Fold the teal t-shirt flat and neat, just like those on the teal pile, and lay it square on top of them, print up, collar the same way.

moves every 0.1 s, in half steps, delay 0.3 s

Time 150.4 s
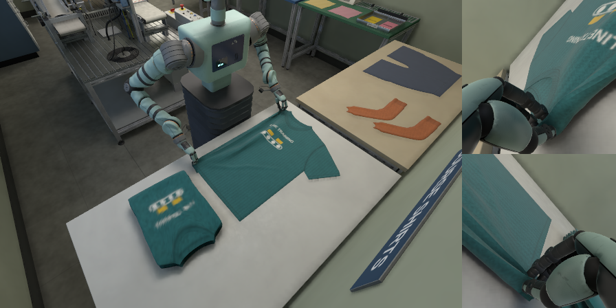C551 R457724414517596479561473425000t515536603i518550606m504548605e383666486 L579724514517597480440526575000t516464603i520451605m503453604e549668611

hold
hold
hold
R502498498 L502498498
R504498497 L503498495
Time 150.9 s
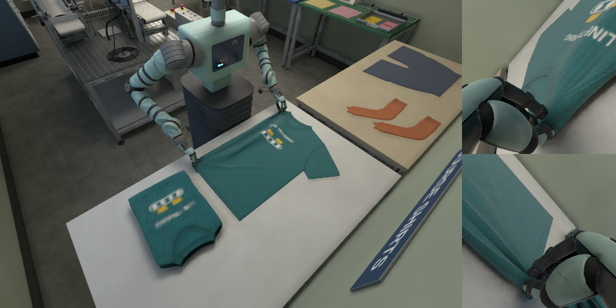C551 R457725415516596479561474425000t515536603i518550606m504548605e383666486 L579725514516597480439526575000t516464603i520451605m503453604e549669611

L504498497
R502500498
hold
hold
R500496500t502525487i498479491m500491496 Lt501476487i497519491m501509496
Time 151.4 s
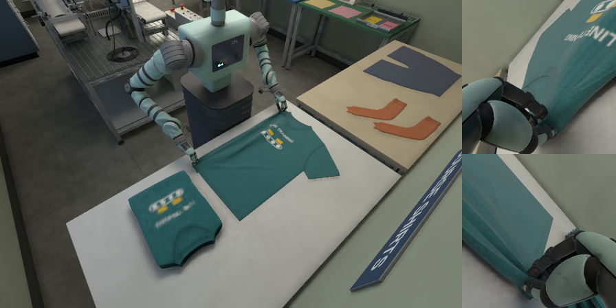C551 R457725414516596479561474425000t515536603i518550606m504548605e383667486 L579725513516597480440526575000t516464603i520451605m503453604e549669610

Rt500514494i499487495m500496498 L502496498t499487494i497512495m501504498
R502496498t498498500i499497499m499502500 Lt498502500i499501499m501498500
R502496498t497493501i498501499m499502500 L502496500t498508501i501498500m500497500
Rt498487501i499506499m499507500 L500496500t498513501i501493500m500492500
R500494500t498492501i500503500m500503500 L500494500t498510502i500496501m500496501
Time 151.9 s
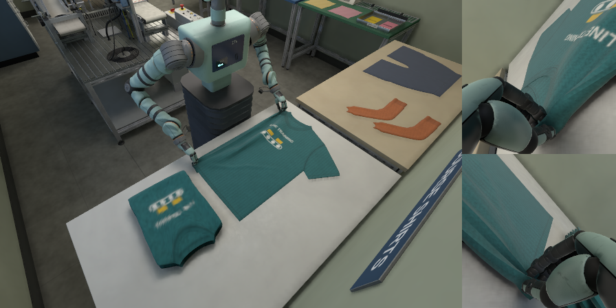C551 R457725414516596479561474425001t515535603i519549606m504548605e383667486 L579725513516597480439526575000t514464603i517451605m503453605e549669610

Rt499491500i500507500m500507500 Lt499510501i500493501m500493501
R500494498t500497500i500503500m500503500 L502494500t500503500i500497500m500498500
R502484498502500502500t500494500i500507500m500507500 L502484498t501505500i500494500m500494500
R504472497t501498500i500502500m500502500 L501472496500500502500t501500500i500499500m500499500
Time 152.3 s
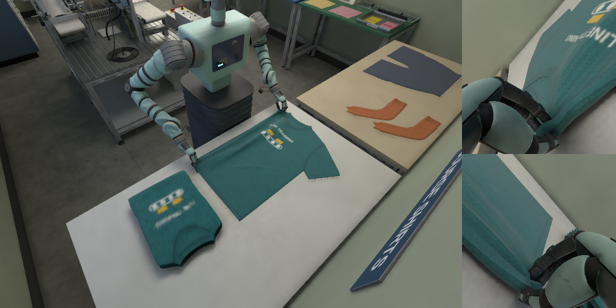C551 R457724414516596479561474425015t513525604i517553605m503553605e383666486 L579724513516597480439526575015t512474604i518447605m503446605e549669611

R507464493502500502500t500494500i500507500m500507500 L505464493503500504500t500505500i500494500m500494500
R512462488502500502500t500498500i500502500m500502500 L510462486t500502500i500499500m500499500
R519462481505500503500t500493500i500507500m500507500 L516462477504500501500t500507500i500493500m500493500
R524464472505500503500t500497500i500502500m500502500 L523464470505500503500t500502500i500499500m500499500e548510474
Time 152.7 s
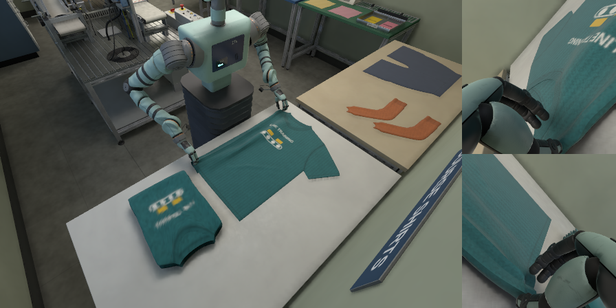C551 R457721414516597480561475425025t512520604i518558605m503558605e382665485 L579721513516597480439525575025t513480605i518442606m503442605e551668611

R530468463505500503500t500493500i500507500m500507500 L528468463505500503500t500506500i500494500m500494500e555514464
R535472458505500503500t500498500i500502500m500502500 L533472456505500503500t500501500i500499500m500499500e554520457
R539476455505500503500t500493500i500507500m500507500 L536476451505500503500t500507500i500494500m500494500e554522446
R542480450505500503500t500498500i500502500m500501500 L538480449505500503500t500501500i500499500m500499500e553520442
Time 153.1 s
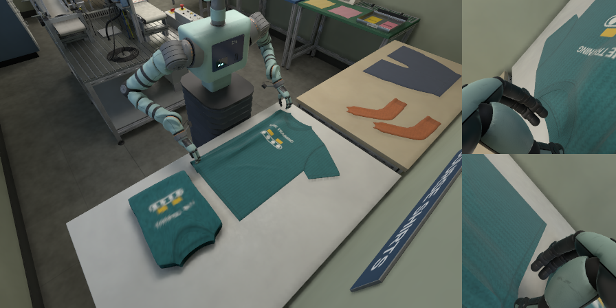C551 R460714411514597483561478424034t512516604i518563605m503563605e381665477 L582714510514597482439523576033t513483605i518438606m503438605e559668608

R544484448505500503500t500493500i500507500m500507500 L542484446505500505500t500507500i500494500m500494500
R544488448505500505500t500498500i500501500m500502500 L543488444505500505500t500501500i500499500m500499500
R546492446505500505500t501493500i500506500m500507500 L543494442505500503500t500507500i500493500m500493500
R548496445505500503500t501498500i500501500m500501500 L541498442505500503500t500502500i500498500m500498500
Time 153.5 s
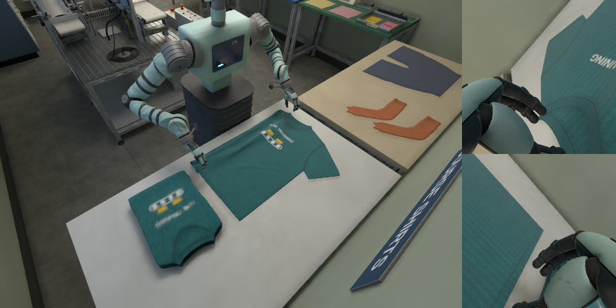C551 R469709400511598487562483423046t512510604i518569605m503569605e386669461 L590709499511598486438518577042t512488605i518433606m503433605e571673597

R546500446505500503500t500493500i500507500m500506500 L541500442505500505500t500507500i500493500m500493500
R544504448505500503500t500498500i500502500m500502500 L541504444505500505500t500503500i500498500m500498500
R542508450505500503500t500493500i500507500m500507500 L540508449505500503500t500508500i500493500m500493500
R541510453505500503500t500498500i500502500m500502500 L538510451505500503500t500504500i500497500m500497500
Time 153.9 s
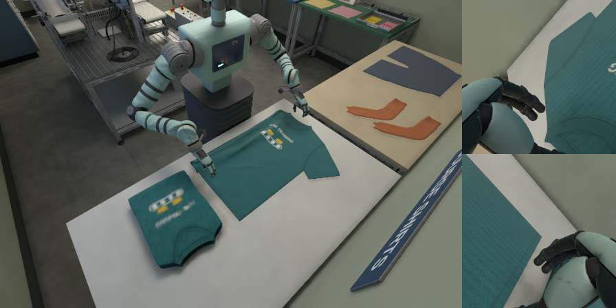C551 R480708388507599491562488423056t513505605i518574605m503574605e397672445 L600708486508599491438512577052t512493605i518428606m503428605e581676582

R539514455503500504500t500493500i500507500m500507500 L535514454505500503500t500507500i500493500m500493500
R536518460503500504500t500497500i500502500m500503500 L531518456t500503500i500496500m500496500
R531520464503500504500t500493500i500507500m500508500 L530522463502500502500t501504500i500495500m500495500
R527522467502500502500t500495499 L525522467502500502500
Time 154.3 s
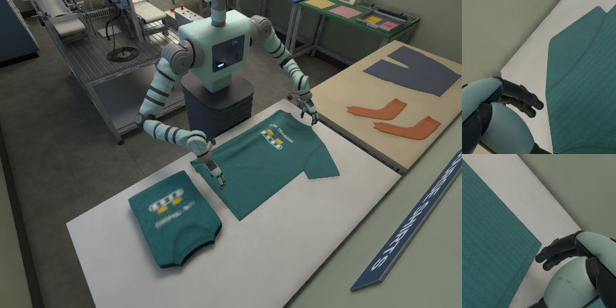C551 R488710378505600495563493422065t513501605i518578605m503578605e409674433 L608710475504600495437507578062t512498605i518424606m503424606e587677568

R522524474 L520524474
R517524481500500500500 L517526479500500500500
R514524486 L512524484
R509522490 L509522490
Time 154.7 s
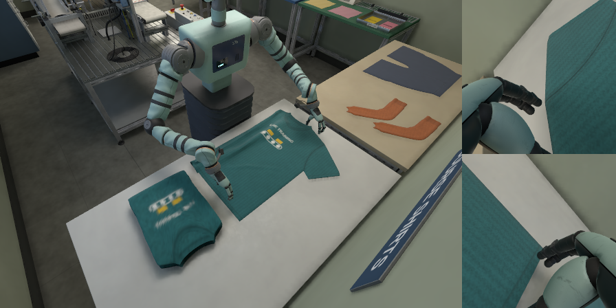C551 R497716368501600498563498422080t513494604i518586605m503586605e419675427 L616716465502600498437503578074t513504605i518417606m503418606e590677557

R503510495 L503512495
hold
hold
R498498502
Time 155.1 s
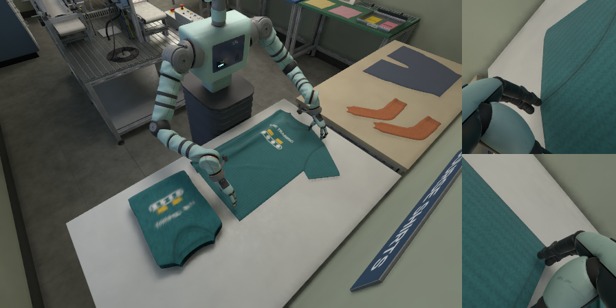C551 R500721364501600499563498422080t512492604i518586605m503587605e425676426 L619721461501600498437502578075t513504605i518417606m503417606e590678553

hold
L500498502
R499496504
hold
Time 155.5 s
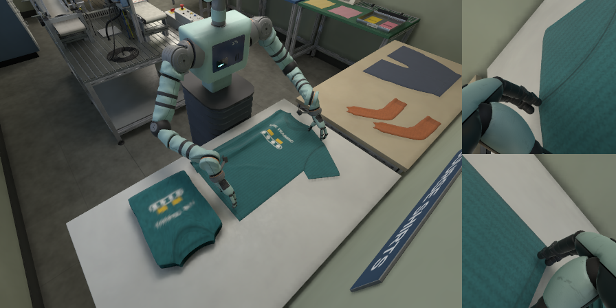C551 R500722364501600498563498422080t512492604i518586605m503587605e425676426 L619722460502600498437502578075t513504605i518417606m503417606e590678553

hold
hold
R498506502 L498506500
R497514505 L498514500
R497514505 L498514500
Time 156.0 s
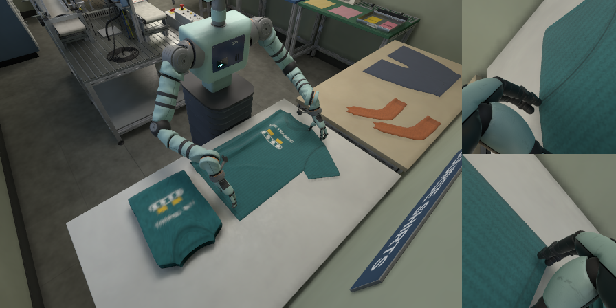C551 R500722364501600498563498422080t512492604i518586605m503587605e425676426 L619722460502600498437502578075t513504605i518417606m503417606e590678553

R497512505 L498512500
R498510502 L498510500
R498508502 L500508500
R498506502 L500506500
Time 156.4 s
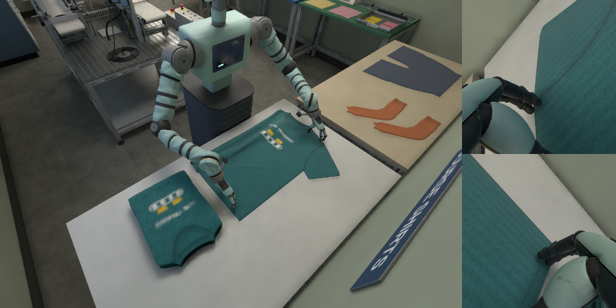C551 R500725365502600498563498422080t512492604i518586605m503587605e425677427 L619725460502600498437502578075t513504605i518417606m503417606e589679552

Li500499500
R500500500 L498502502t500494501i499502501m500501500
Rm501500500 Lt500489502i499506501m500503500
Rt500502501i500499500m501497500 Lt500480502i499512502m500506500
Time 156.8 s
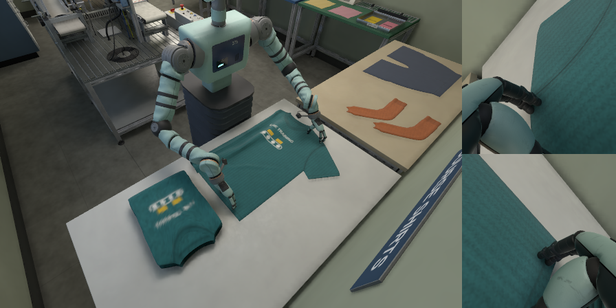C551 R500728365502600498563498422080t512492604i518586605m503587605e425678427 L619727460501600498437502578075t513505605i518417606m503417606e588679552

Rt500503501 Lt501469500i500518501m500510500
Rm500497500 Lt502468497i500518500m500510499
Rt500504500i500500499m500496500 Lt502473495i500514498m500508499
Ri500500499 Lt502477492i500519494m500516498
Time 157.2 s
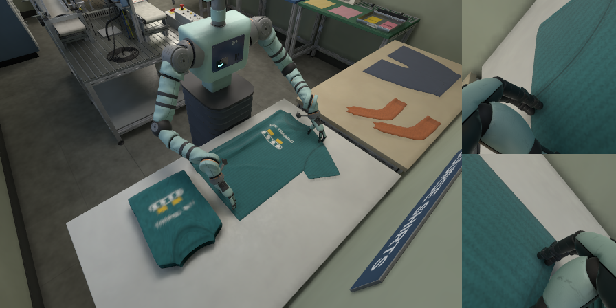C551 R500728365501600498563498422080t513492604i518584606m504586605e425678427 L619727460501600498437502578062t512497606i517424607m503421606e588679551

Ri500501499 Lt501484493i500518494m500520498
R498500502i500501499 Lt500497498i500509497m500515499
Ri500502499 Lt499504502i500501500m500507500
Ri500503499 Lt499505502
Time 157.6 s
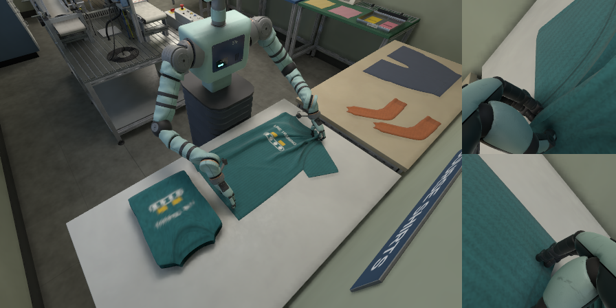C551 R500728365501600498563498422075t513494604i517581607m504583605e425678427 L619728460501600498437502578012t514465601i517445604m503436604e588679551

Rt500513502i501500500m500496500 Lt499505502i500499501
Rt501522501i500494501m500493500 Lt499505502m500501501
Rt501532499i500487502m500490500 Lt499506502i500497501m500499501
Rt502530497i499486501m500490500 Lt499514503i500489502m500490502
